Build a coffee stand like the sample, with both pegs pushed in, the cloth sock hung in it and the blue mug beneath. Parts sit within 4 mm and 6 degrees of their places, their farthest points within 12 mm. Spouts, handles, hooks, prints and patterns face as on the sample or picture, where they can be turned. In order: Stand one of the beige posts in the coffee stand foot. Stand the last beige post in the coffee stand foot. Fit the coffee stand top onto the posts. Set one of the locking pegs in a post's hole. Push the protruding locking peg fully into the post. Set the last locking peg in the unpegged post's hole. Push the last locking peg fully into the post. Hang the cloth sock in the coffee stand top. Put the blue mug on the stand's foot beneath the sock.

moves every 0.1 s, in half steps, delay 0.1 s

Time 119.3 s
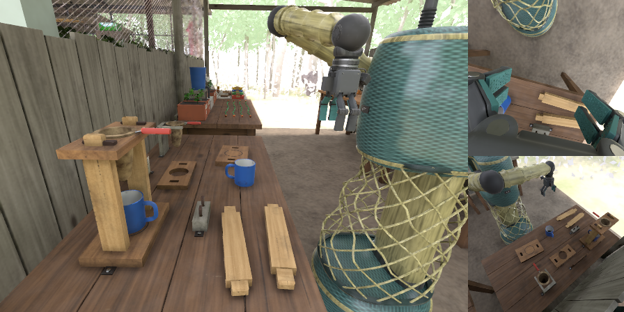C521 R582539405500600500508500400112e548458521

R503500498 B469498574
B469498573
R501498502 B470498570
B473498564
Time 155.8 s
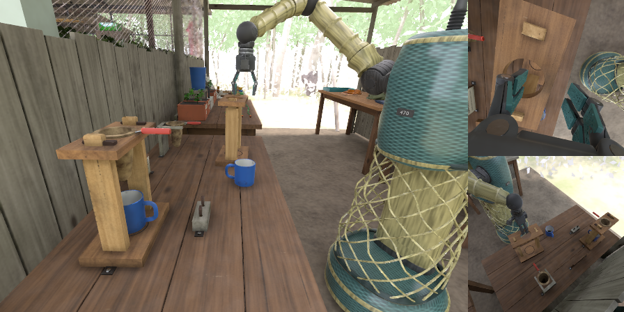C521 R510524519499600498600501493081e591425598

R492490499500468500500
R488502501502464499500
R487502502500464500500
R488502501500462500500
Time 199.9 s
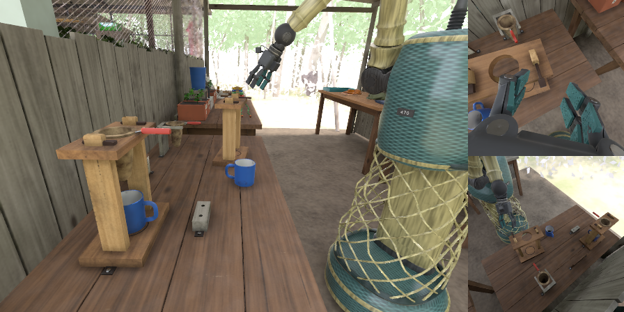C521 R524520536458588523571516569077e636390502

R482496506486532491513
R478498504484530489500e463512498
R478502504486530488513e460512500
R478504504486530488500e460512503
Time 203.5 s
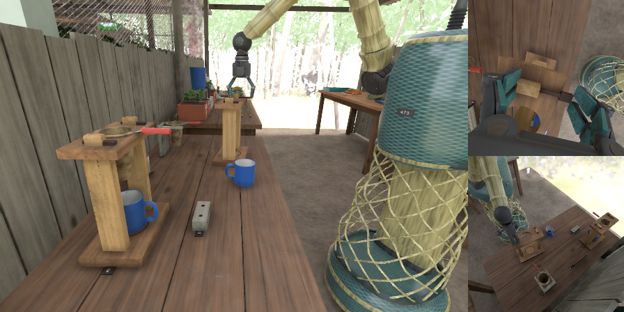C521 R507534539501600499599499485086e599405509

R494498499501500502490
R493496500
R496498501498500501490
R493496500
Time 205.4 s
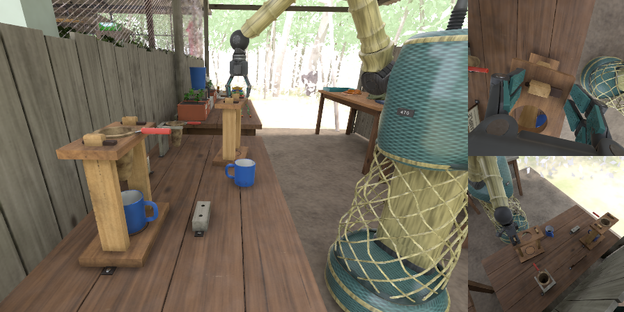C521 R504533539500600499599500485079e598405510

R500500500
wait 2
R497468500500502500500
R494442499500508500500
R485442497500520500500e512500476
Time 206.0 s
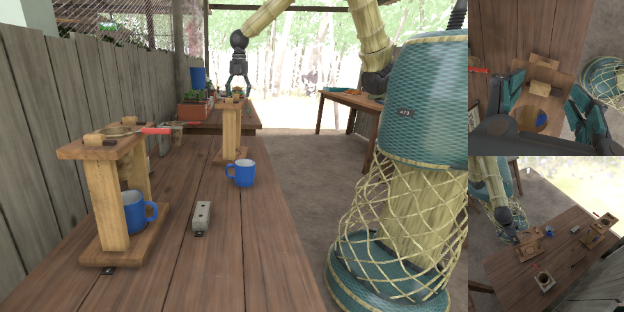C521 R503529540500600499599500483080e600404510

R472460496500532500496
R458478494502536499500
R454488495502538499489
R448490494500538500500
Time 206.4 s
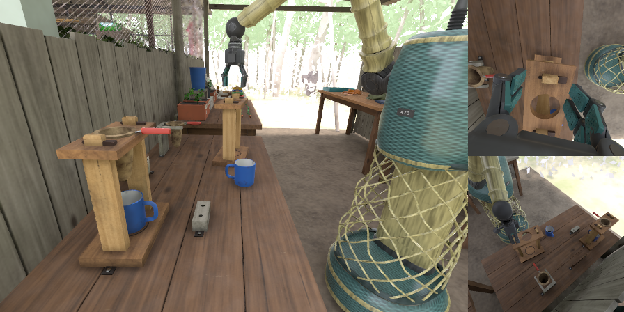C521 R496521539500600500592500461072e597408503

R440494493500538500494e455540477
R430506493500538500500e446550478
R424516493501538502494e442554484
R431528495500538503500e444556490
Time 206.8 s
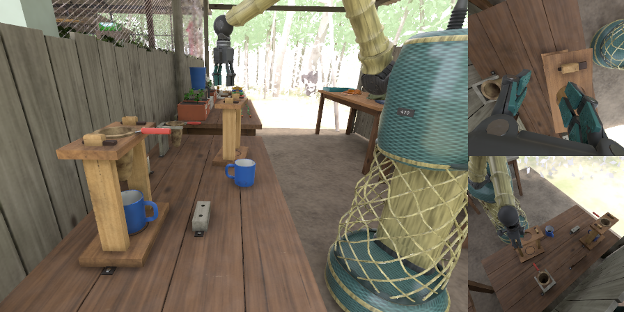C521 R482521537501600500577499436059e585419499

R442534496500538503494
R449542496501538502500
R452546494500538500497
R455550494498538501500
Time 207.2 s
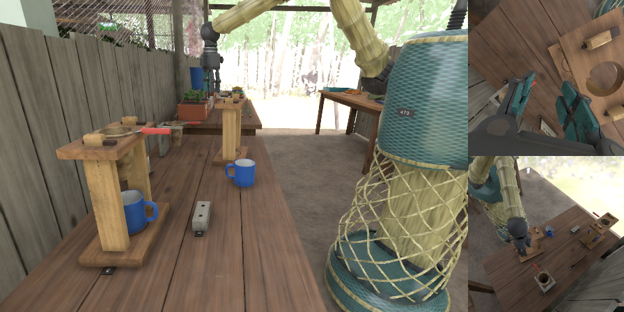C521 R468530536501600500551499414045e574431497

R458548497500538503500
R459548496501538502500e463558488
R460550493501536502500e462560489
R460552493501536502500e464558495
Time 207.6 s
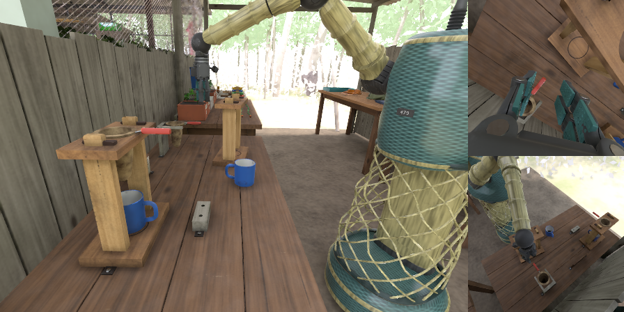C521 R460539535500600500528500404046e565444495

R461552495498536501500e464558499
R466546495498532501500
R472538496501524502500
R485520497501512502500
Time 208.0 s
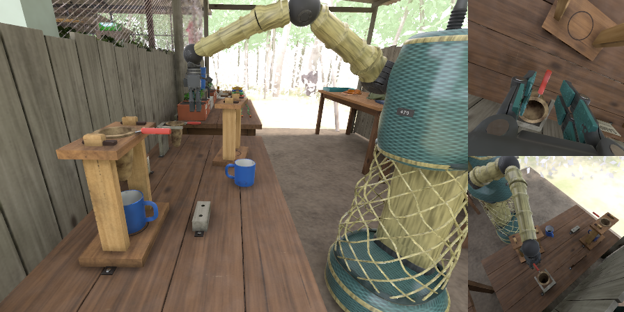C521 R451551534500600500501500400046e558456495

hold
hold
hold
R502518499
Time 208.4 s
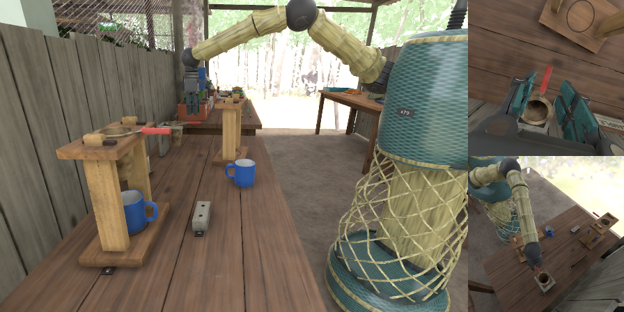C521 R450552534500600500500500400046e558456496

R501536502498502501500
R501546502
R501546502
R502540499
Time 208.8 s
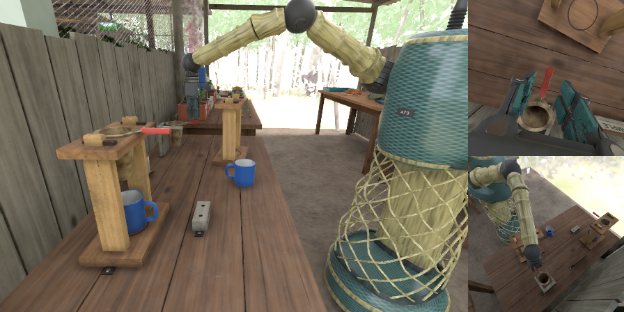C521 R450561534500600499499499400046e556460496

R500532497e494520495
R502518499
hold
hold
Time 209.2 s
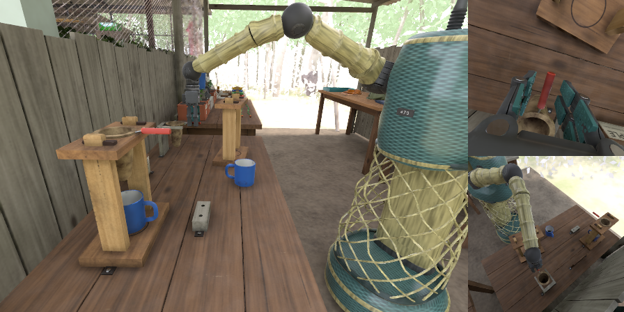C521 R450566534499600499499499400046e555462496

R502498499500500500464
hold
hold
hold
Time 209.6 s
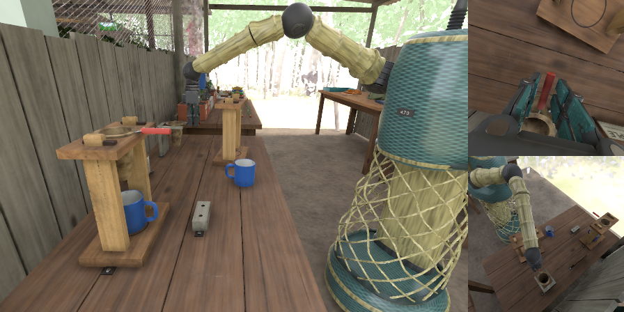C521 R450566534499600499499499400012e555462496

R500496500
R500482500
R502466499500500500497
R502446499
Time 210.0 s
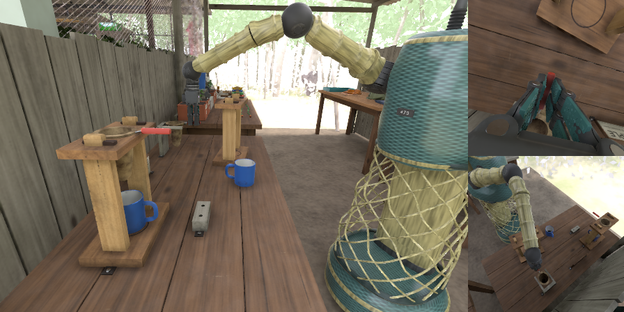C521 R450564534500600499499499400011e556461496

R503432500
R500426500e517468499
R501426502e516472498
R500424500e516470501
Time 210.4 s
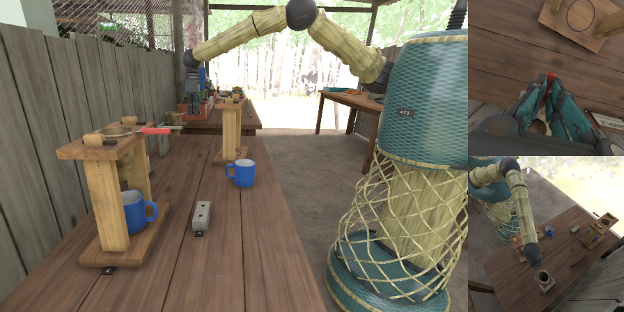C521 R450549534499600499499499400011e559454496

R502424499e515470503
R503434500e514474505
R500448500e511482504
R499472498
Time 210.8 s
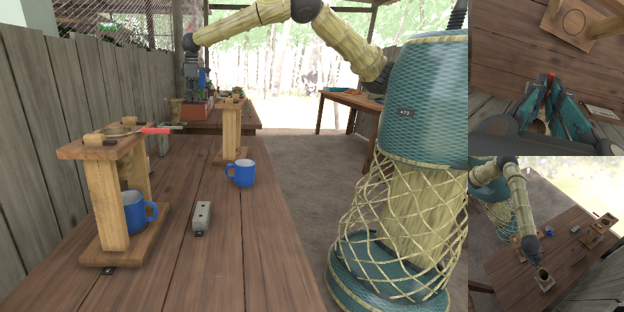C521 R451533534499600499499499400010e562448497

hold
hold
hold
hold
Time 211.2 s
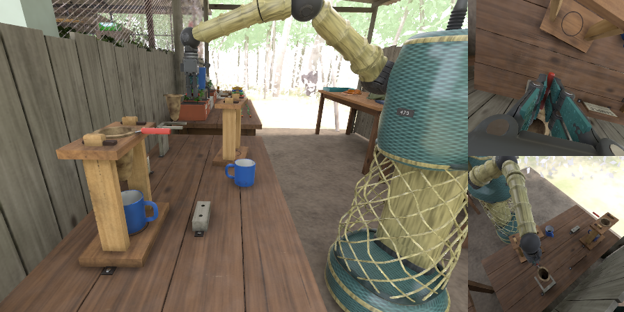C521 R450532534500600499499499400009e562448497

Re503490510
Re504474532
R501498502e505466546
Re506464554
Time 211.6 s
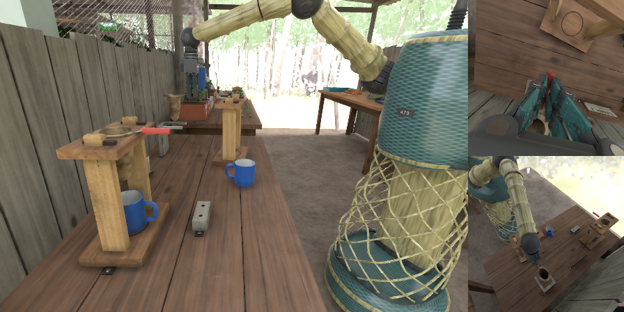C521 R451532534500600499499499400009e563444503

Re507466555
Re505470556
Re505476556
Re505478559
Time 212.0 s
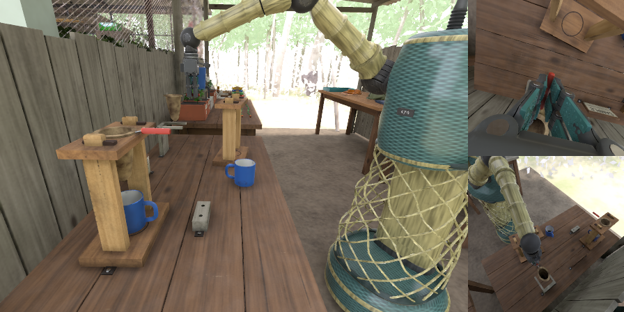C521 R450532534500600499499499400009e564437515

R509490498e510474550
R529472495e527458522
R551454491500502500500
R569436485500504500500
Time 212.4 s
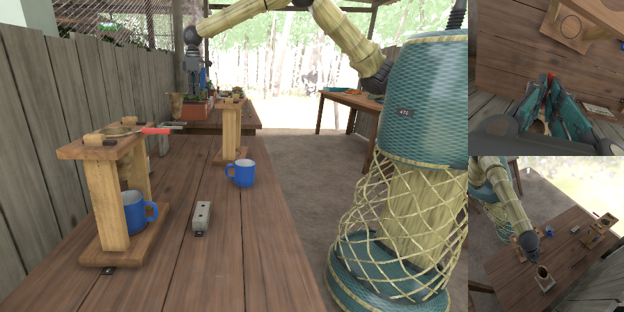C521 R458526533500600499498499400009e569429521

R578430483500506500500
R581432481500510500500
R583436480500510500500
R583438477500508497500
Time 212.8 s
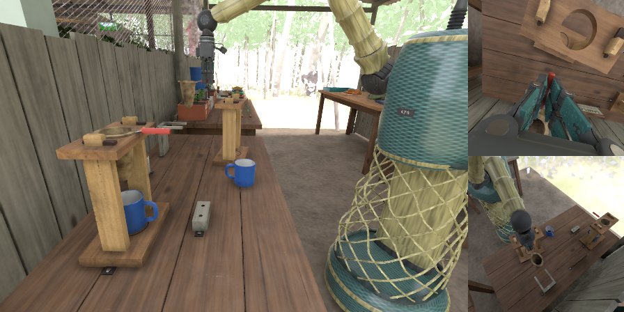C521 R473513530499600499493499400009e586413516

R585438476500506497500
R585442476
R588446473499504498500e584454469
R590452469499506498500e586460465
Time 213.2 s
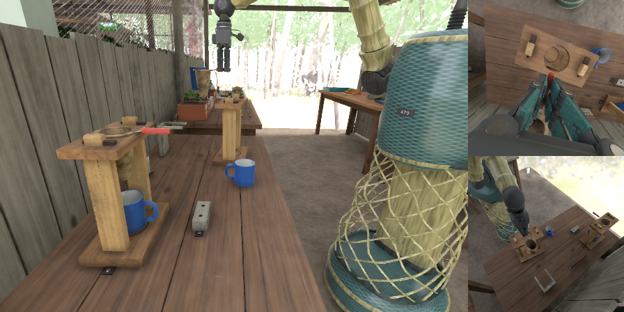C521 R494500524499600499488498401009e604401511

R593460467500506497500e589462468
R597474469500506497500
R595496473500506497500
R585526476499506498500
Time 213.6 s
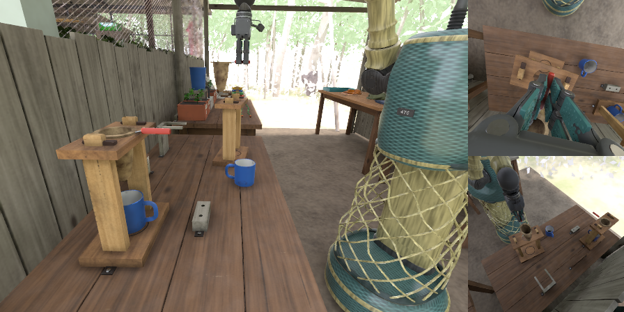C521 R513496518500600499485499401009e624393505

R561554481499504498500
R531574491
R508584497
R500586500
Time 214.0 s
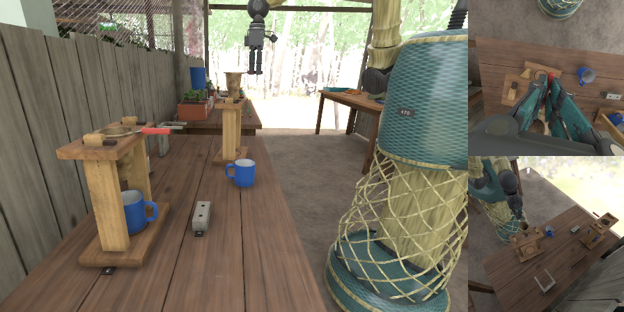C521 R521513516500600499483499401009e625394502

R500580500e460520490
R502570499e464520489
R502552499e474514495
R500524500e487504500
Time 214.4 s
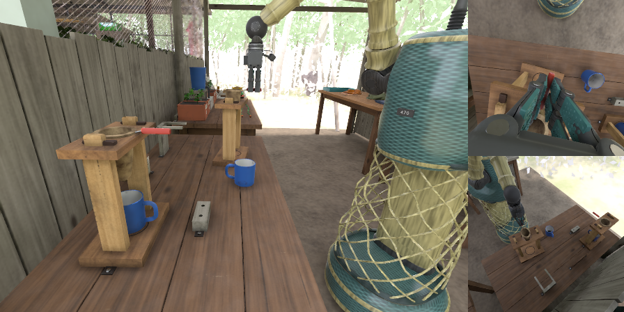C521 R521526516501600499483499401009e617398501

Re497500500
hold
R502498499
R502504499
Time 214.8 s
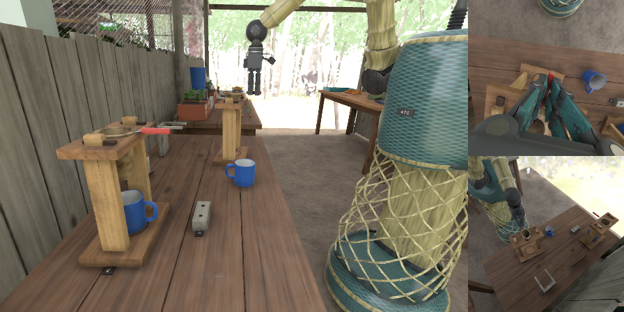C521 R521527516500600499483499401009e616398501

R500516500501500502500
R500524500
R500526500
R500524500
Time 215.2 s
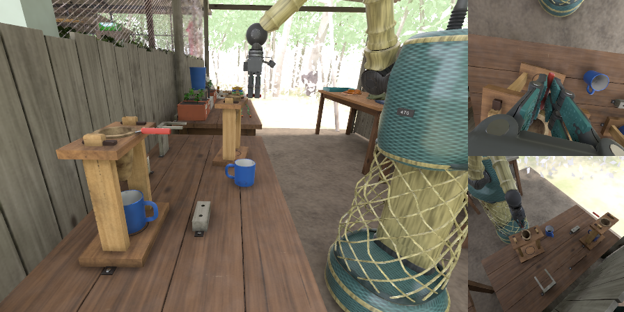C521 R521532516500600499483499401009e614399501

R500520500
R502514499
R502506499
hold
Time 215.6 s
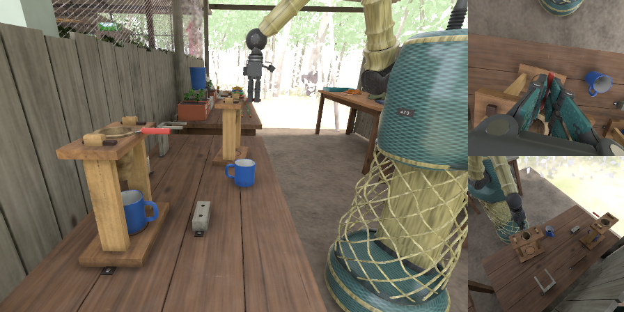C521 R521534516500600499483499401009e612400501

hold
R500500500500502500527
hold
R502500499500500500500
hold
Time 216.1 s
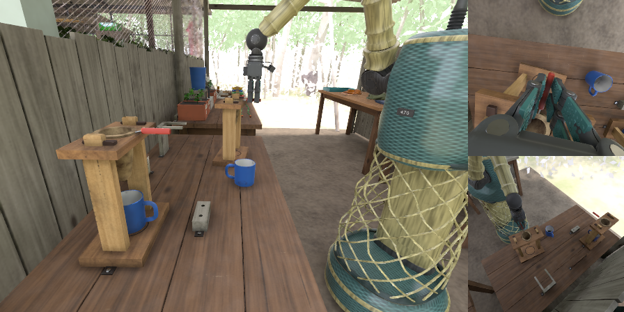C521 R521534516500600499482499402034e612400501

hold
hold
R500490500
R500464500
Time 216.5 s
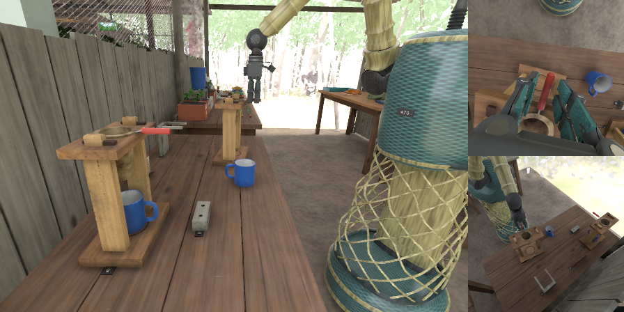C521 R521533516500600499482499402036e613399501

R497444490
R488440464502500499500
R476450435502498496500
R467472414501498494500
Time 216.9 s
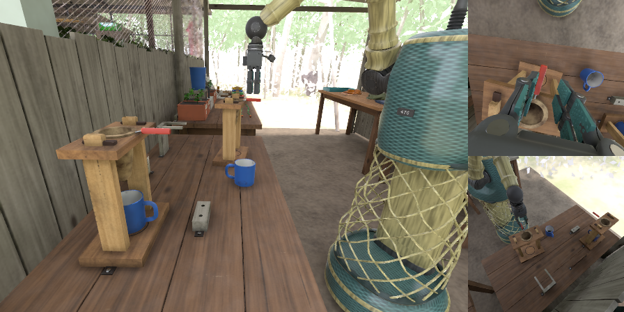C521 R518522508501600500483500401036e618399497

R461490406499500496500
R460504405498500497500
R459516406498500497500
R459530410498500494500
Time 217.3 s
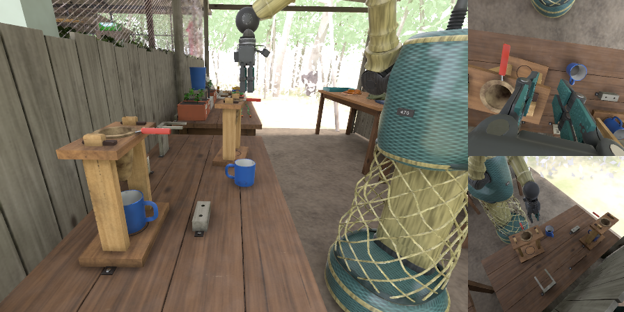C521 R510522488504600499483500401036e612405487

R460544417497500490503e441554465
R459562430495498481503
R462576443495498474503
R461586459493498468500
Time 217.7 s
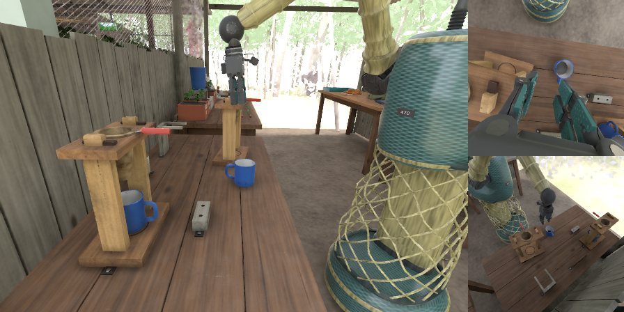C521 R501534472518598498484501401041e595419482

R462590466492498466503
R461592472493498465500
R463592475493498465500
R462592476493500468500e401632512
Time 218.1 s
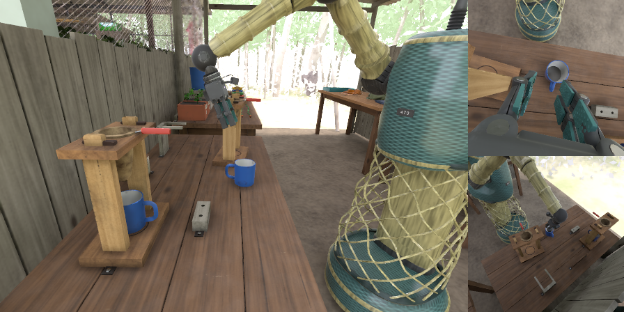C521 R493554465544590495486501401044e571443486

R463592478494500469500
R466594475495498474500
R470590477494498479500
R477574480498500487500
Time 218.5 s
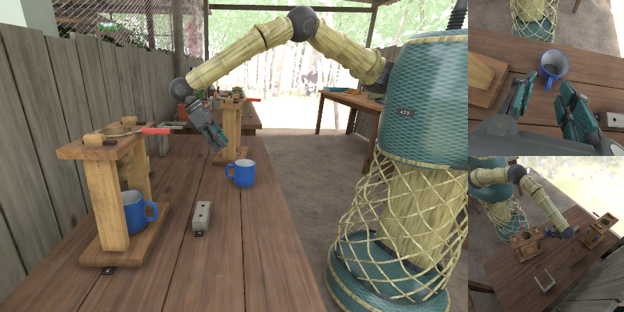C521 R484576459563578492488500401044e554474488

R488550484498502494500
R497522492
R502504499
hold
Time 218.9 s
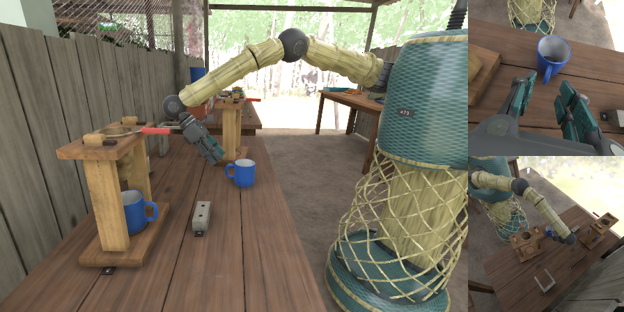C521 R483581458564577491487500401044e551483489

hold
hold
R512514499
R523530497
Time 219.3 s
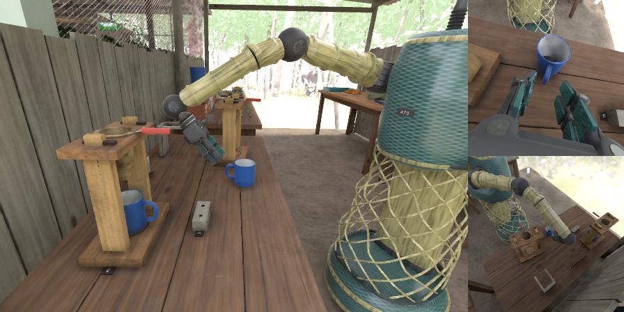C521 R485583458563577491487500401044e551483488

R532540496
R532538496500498500500
R529534495
R524528495
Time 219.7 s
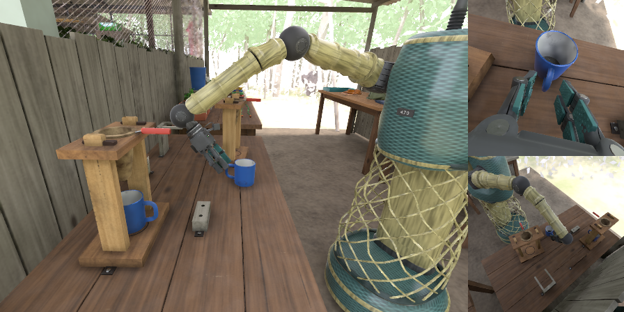C521 R490590457564577492487500401044e553482486

R515516496
hold
hold
R500498500500500500460
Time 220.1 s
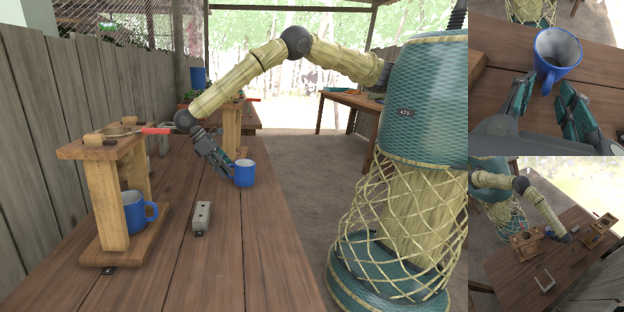C521 R492592457564577492487500401044e553482485

R500500500500500500460
R500500500500500500460
hold
hold
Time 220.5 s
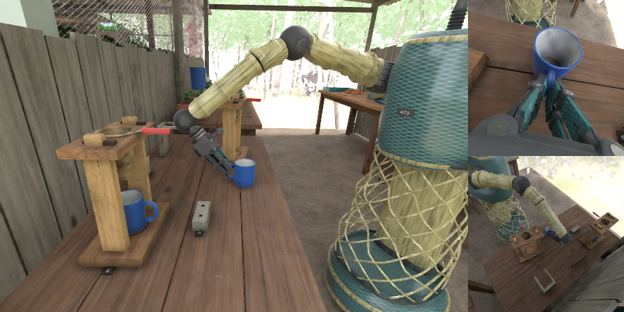C521 R492593457564577492487500401010e553482485

hold
R500496500
R500480500
R502464499
R502456499
R502462499e509478496
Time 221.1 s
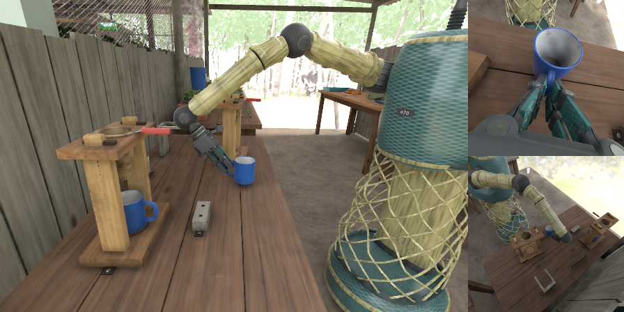C521 R492586457563577492487500401010e554477486

R500478500
R500492500
hold
hold
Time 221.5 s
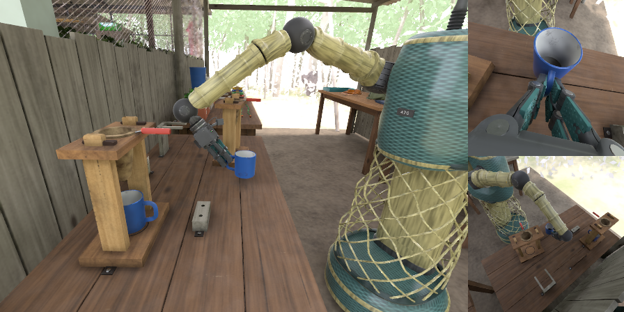C521 R492584456563577492488500401010e555475485

hold
hold
R514494509500490500500
R528490517500478500500
R533486517500470500500
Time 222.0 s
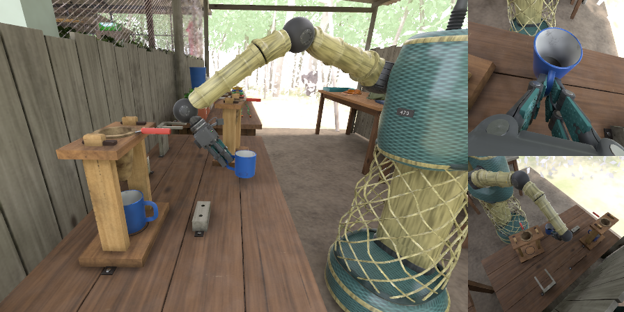C521 R494583458564577495493499400010e556473484

R533486517502466499500
R531488517502462499500
R528488517502462499500
R528488517500462500500
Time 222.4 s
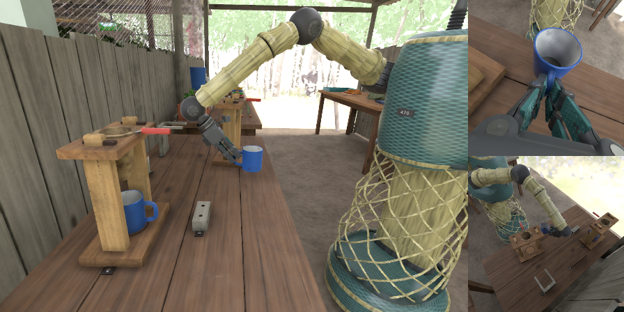C521 R502581462562577514522500402010e561467479

R529488518500462500500
R528488517502462499500
R528490517502462499500
R526490518502462499500e533472470
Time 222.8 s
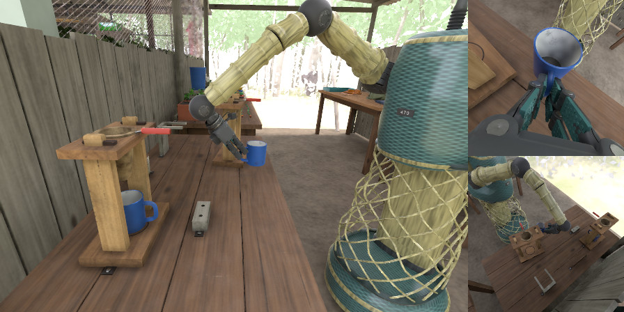C521 R508579467556577531549500413010e567460474

R525488519500462500500e535470471
R525490519500462500500
R525490519500464500500
R523490520502464499500e529466488
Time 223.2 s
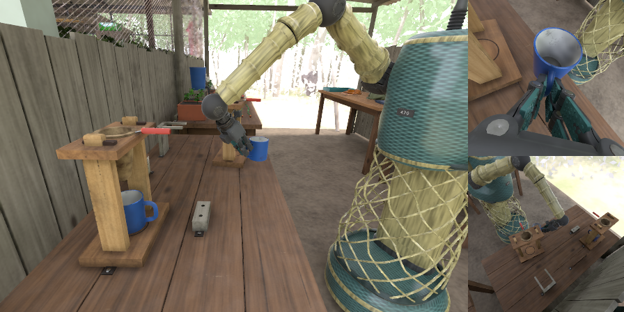C521 R513577471544577545572500430010e575453469

R523490520502462499500e520460507
R523490520500462500500e522458509
R523490523500464500500e528460501
R523490523502464499500e521460511
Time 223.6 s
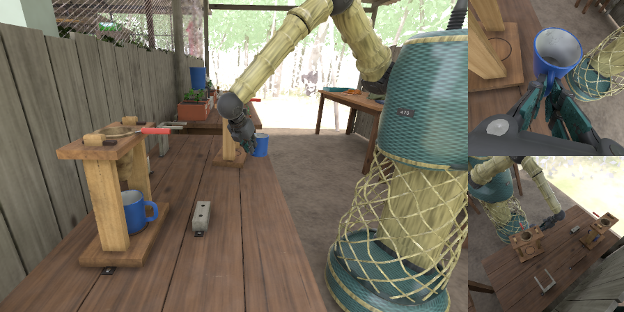C521 R518575476530577556588500453010e580444469

R521490521502462499500e519460518
R521492524500462500500e526460508
R521492524500464500500
R524490525500464500500e534462502
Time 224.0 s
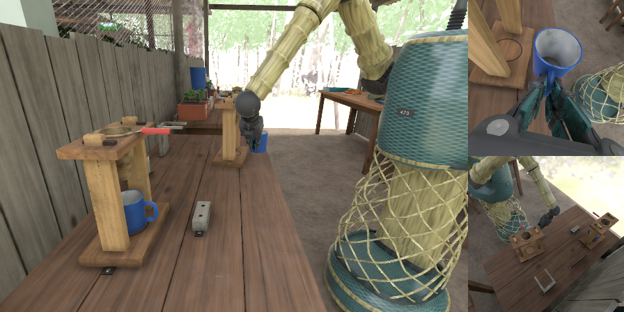C521 R522574481514577562597500477010e586435471

R526490528500464500500e524460522
R529490531500464500500e526458521
R531490534500464500500e536460505
R539488538503464500500e541460504
